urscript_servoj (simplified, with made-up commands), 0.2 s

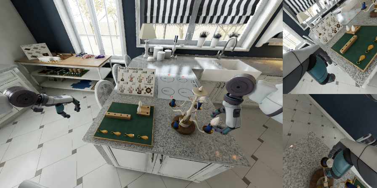R joints 86 66 -79 118 91 -101 -145, 536 -335 227, 41 13 -90, -87 -26 -43, 43, tips 21 26 153, 30 90 154, 6 89 155. L joints 104 109 -106 122 84 -44 -2, 427 559 199, 0 0 -100, -97 26 0, 40, tips 22 -28 153, 30 -89 155, 6 -88 155. Torso joints 556. Base. Head 13 40. Camera 129 18 696, 75 17 -64, 22 -98 0
right: servoj([1.5048, 1.1551, -1.3783, 2.0613, 1.5948, -1.7557, -2.5284])
right: rq_move(163)
right: set_thumb([0.021, 0.026, 0.153])
right: set_index([0.030, 0.090, 0.154])
right: set_middle([0.006, 0.089, 0.155])
left: servoj([1.8092, 1.9077, -1.8460, 2.1274, 1.4608, -0.7596, -0.0430])
left: rq_move(169)
left: set_thumb([0.022, -0.028, 0.153])
left: set_index([0.030, -0.089, 0.155])
left: set_middle([0.006, -0.088, 0.155])
set_torso([0.556])
set_base([0.000, 0.000, 0.0000])
set_head([0.2194, 0.6902])

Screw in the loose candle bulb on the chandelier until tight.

right: servoj([1.5082, 1.1598, -1.3893, 2.0817, 1.5298, -1.7866, -2.8126])
right: set_index([0.030, 0.089, 0.154])
right: set_middle([0.006, 0.090, 0.155])
left: servoj([1.8080, 1.9063, -1.8480, 2.1262, 1.4599, -0.7589, -0.0425])
left: rq_move(168)
set_head([0.2170, 0.6897])
